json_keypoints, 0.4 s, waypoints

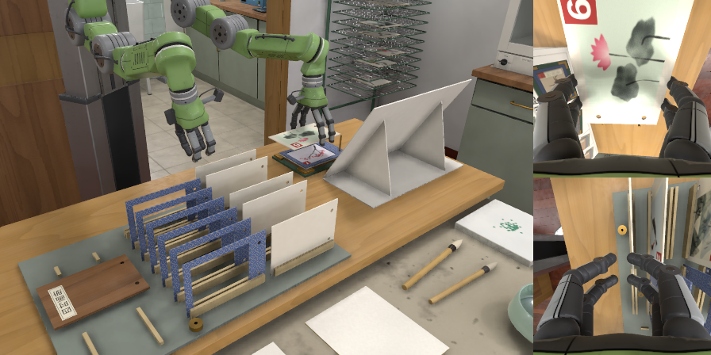R 451 -326 166, 2 24 -97, 84 -53 -11, 14, tips 18 -15 147, 18 15 146, -18 15 147, -18 -14 146. L 618 61 90, 7 -2 -100, -84 53 -7, 119, tips 18 68 147, 18 -67 148, -18 -67 147, -18 67 147. Base. Camera 979 -1184 651, -33 81 -49, 92 39 2
{"right": {"points": [447.9, -355.2, 282.7, 436.6, -316.9, 168.3, 464.9, -334.9, 164.5], "thumb": [18.5, -15.0, 146.8], "index": [18.4, 14.8, 146.4], "middle": [-18.4, 14.9, 146.9], "ring": [-18.4, -14.4, 146.3]}, "left": {"points": [610.2, 62.9, 209.8, 559.8, 97.7, 85.3, 677.2, 23.5, 94.8], "thumb": [18.4, 67.9, 147.4], "index": [18.4, -67.3, 147.5], "middle": [-18.4, -67.5, 147.3], "ring": [-18.4, 67.2, 147.2]}, "base": [0.0, 0.0, 0.000]}

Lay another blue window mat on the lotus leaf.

{"right": {"points": [417.7, -453.8, 280.9, 413.4, -441.0, 160.4, 442.9, -458.7, 162.4], "thumb": [18.4, -14.3, 146.8], "index": [18.4, 15.4, 146.4], "middle": [-18.4, 15.5, 146.0], "ring": [-18.4, -13.8, 146.2]}, "left": {"points": [623.8, 59.0, 208.0, 570.0, 89.8, 88.0, 677.4, 27.7, 88.0], "thumb": [18.4, 49.9, 150.5], "index": [18.4, -39.7, 151.2], "middle": [-18.4, -38.9, 151.3], "ring": [-18.4, 38.2, 150.8]}, "base": [0.7, 0.6, 0.001]}
